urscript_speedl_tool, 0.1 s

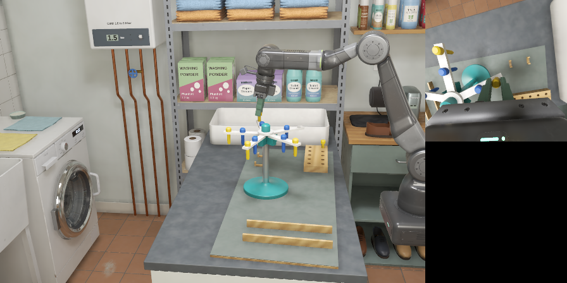R 158 545 1732, -16 99 5, 31 1 95, 19. Base. Camera 819, -1 36 93, 100 4 0

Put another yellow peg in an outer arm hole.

speedl(in_tool([-0.008, 0.000, 0.063, 0.00, 0.00, 0.00]), a=5)
rq_move(255)
set_base([0.000, 0.000, 0.00])
